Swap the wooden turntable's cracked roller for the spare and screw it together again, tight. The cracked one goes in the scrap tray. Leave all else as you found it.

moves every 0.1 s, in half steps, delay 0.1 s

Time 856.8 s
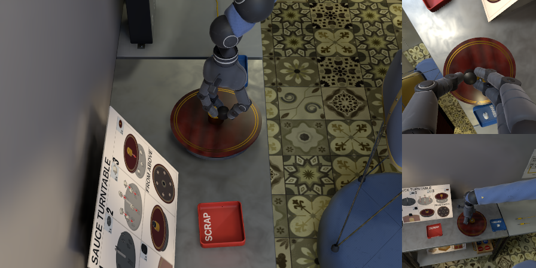C550 R514816535500600500413500549020t500478676i515520678m485520678e572674615

R540532406t500524489i500479491m500482493
R538532408t500523490i500480492m500483494
R538536408t500522491i500482493m500485494
R532550421t500523490i500480492m500483494
R526562437t500526488i500478491m500481493
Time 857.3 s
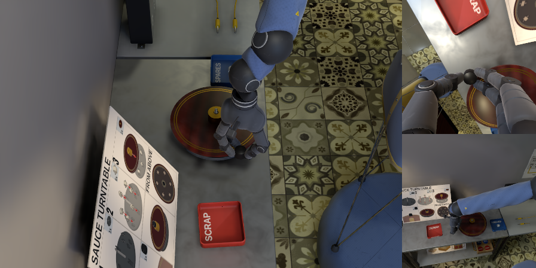C550 R524826510500600501413500549020t500478676i515520678m485520678e567682597

R517562462t500529487i500476490m500479492
R508554487t500530485i500475489m500478491
R502542500e463536503
R502528502t500529487i500476490m500479492e464536514
R502514500t500523490i500480492m500483494e476524511
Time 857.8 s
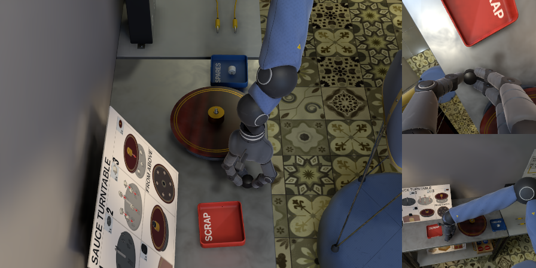C550 R527841503500600500413500549019t500478676i515520678m485520678e559692592

Rt500521492i500481493m500485495
Rt500523490i500480492m500483494
Rt500521491i500481493m500485494
hold
R500500500
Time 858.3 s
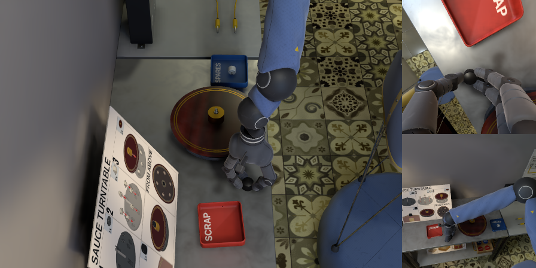C550 R527842503500600500413500548020t500478676i515520678m485520678e558693593

R500502500
R502502500t500523490i500480492m500484494
Rt500526488i500478491m500482493
Rt500529487i500476490m500479492
Rt500530485i500475489m500478491
Rt500526488i500478491m500481493
Rt500511496i500491497m500492498
R502500500t500499500i500501500m500501500
Rt500498500i500502500m500502500
R502500500t500497500i500503500m500503500
Rt500497500i500504500m500504500
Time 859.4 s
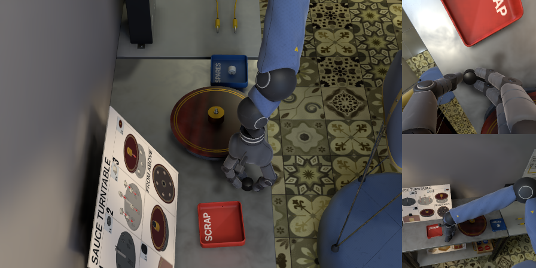C550 R527842503500600500413500548025t500475676i515523678m485522678e558693593

Rt500490500i500511500m500511500
R502490500i500511500m500509500
R502478500t500494500i500511500
R502458500500504502500i500503500
R502436500498508504500t500498500i500502500m500503500
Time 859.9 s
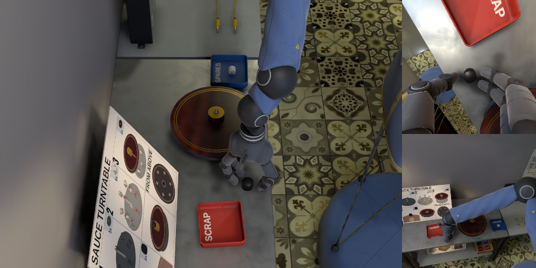C550 R527838503500600500413500549045t500466677i515535678m485532678e560690594

R496424520495516507500t500491500i500507500m500509500
R490426545495524511500i500507500m500509500
R485442571492528513500
R479456584490530513500
R476468594490530513500e515478603
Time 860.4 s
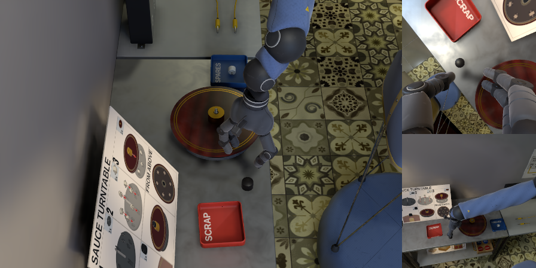C550 R523821517489599494426495567061t500458677i515541678m485541678e565681614

R476472594490528513500e520480599
R478472592491528511500e519486601
R476474594489528511500e519492603
R476478594489528511500e521496603
R479480588487528510500e522502600
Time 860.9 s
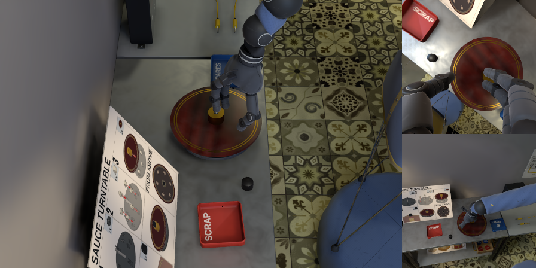C550 R515814543476596488447497585061t500457677i515541678m485541678e571677643

R484496562491522509500
R492516533495512505500
R499518508
R500506500
hold
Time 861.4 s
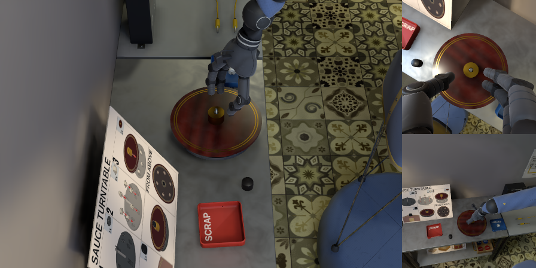C550 R512816552470594486456500590061t500457677i515541678m485541678e572679653

hold
R495526495500502502500t500502500i500497500m500498500
R485552492t500503500
R483556492500502500500t500511498i500492499m500492499
R487542492t500505500i500495500m500495500e472522484
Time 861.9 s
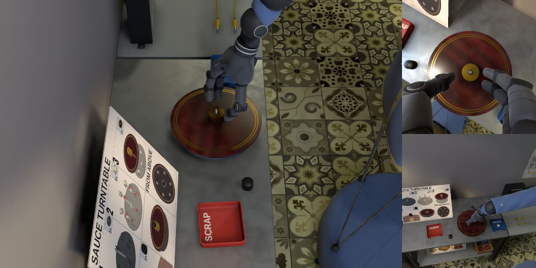C550 R509825551470594486458500591055t500461676i515538678m485539678e566683650

R495524495t500504500i500495500m500495500e483512488
R501510496t500503501i500496500m500496500e490510497
Ri500495500m500496500e494508501
Rt500504500i500495500m500496500
Rt500505500i500495500m500496500
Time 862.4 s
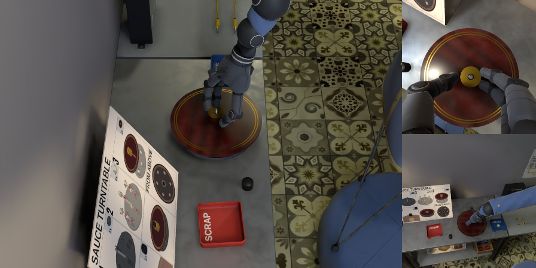C550 R509828551470594486458500591041t500468676i515531678m485532678e564685649

R500498498t500505500i500501500m500496500
Rt500505500m500496500
Rt500499500m500500501
Rt500511497i500490498m500492498
Rt500520492i500482495m500485495
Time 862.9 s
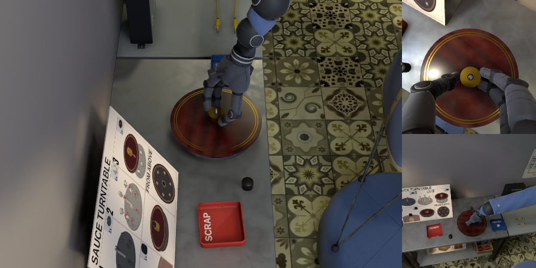C550 R508828551470594486458500591036t500471677i515531678m485529678e564685649

Rt500515495i500487497m500488497
Rt500516494i500487496m500488496
Rt500518493i500485496m500485496
Rt500520492i500484495m500484495
R502496498t500522492i500482495m500483495
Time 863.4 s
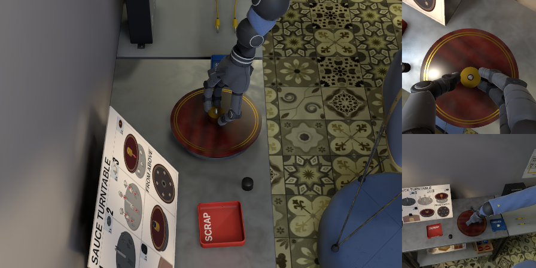C550 R508829551470594486458500591033t500473676i515529678m485528678e564685648

Rm500482495
Rt500522491m500482494
Rt500523491i500481494m500481494
Rt500524491
Ri500480494
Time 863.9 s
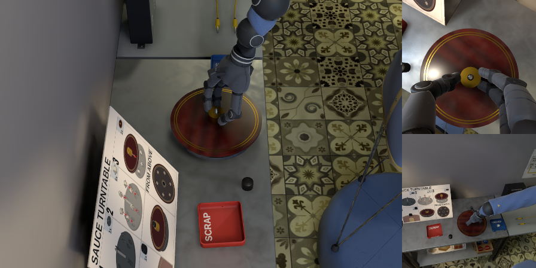C550 R508829551470594486458500591033t500473676i515529678m485528678e564685648

Rt500525490m500480493
R502492498i500479493m500479493
R502468498t500526489
R502442498i500478493
R502428498t500528488i500477492m500477492
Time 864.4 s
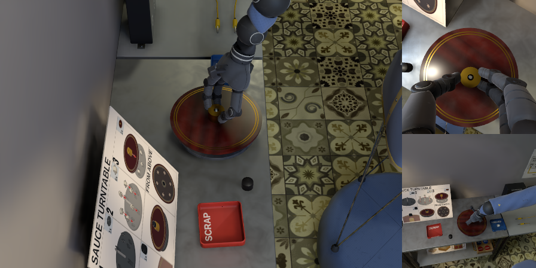C550 R508823551470594486458500591032t500473676i515529678m485528678e567682650

R500424500t500529488i500476492e535472512
R484432516500504500500e534476518
R467442538500510500500
R450464562500512498500
R438484577502512500500
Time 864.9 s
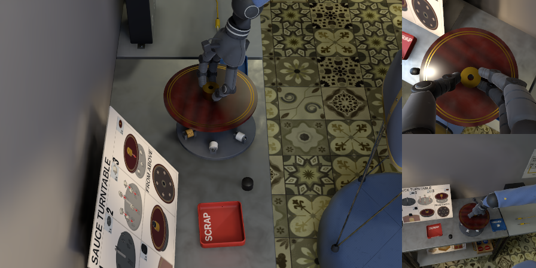C550 R502807559469594487463500593032t500474676i515529678m485528677e575678658

R433498582502512500500e495518540
R433500580500512500500e495518538
R433500580500512500500e491524541
R435500583502512502500e477546556
R435506582502512502500e475550555
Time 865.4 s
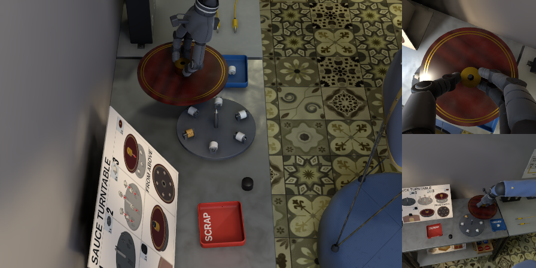C550 R483808582469595491473501596032t500474676i515529678m485528677e572685670

R436514579502514502500e471556551
R447536566502514502500e460566545
R461562550502512502500
R479576526502512502500
R496578503502510502500
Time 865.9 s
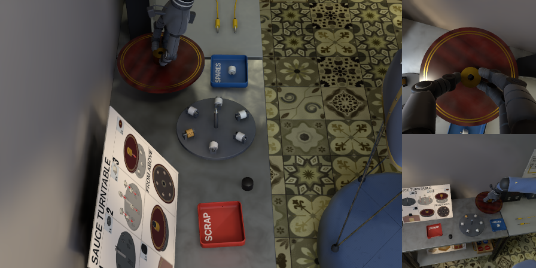C550 R469822598468595495485500599032t500474676i515529678m485528677e563699680

R505568495
R504558497e474532499
R504546499500500500500e478528497
R504536497e482524500
R504518497e490516503
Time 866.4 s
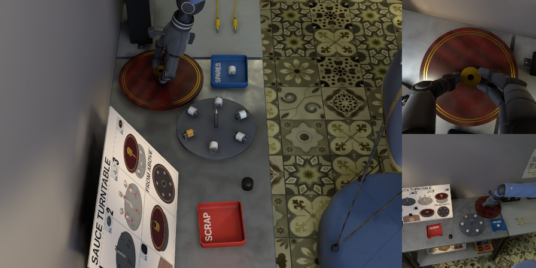C550 R469838598468594496487500599032t500474676i515529678m485528677e557707679

Re496508501
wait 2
R500498498t500521492i500482495m500482495
R500496498t500507498i500494499m500494499
Rt500499500i500501500m500501500
R500490498t500498500i500502500m500502500
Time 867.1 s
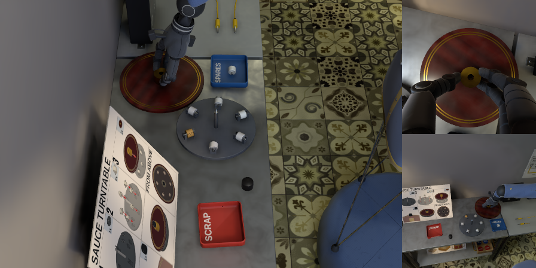C550 R469838598467594496487500599034t500472676i515530678m485528678e557707679

R502466498t500497500i500503500m500503500
R503438492500498500500t500501500i500498500m500499500
R514430471500494498500t500505499i500495499m500495499
R523438446501490496500t500511497i500491498m500491498e508466467
R530460425503488494500t500515495i500488497m500488497
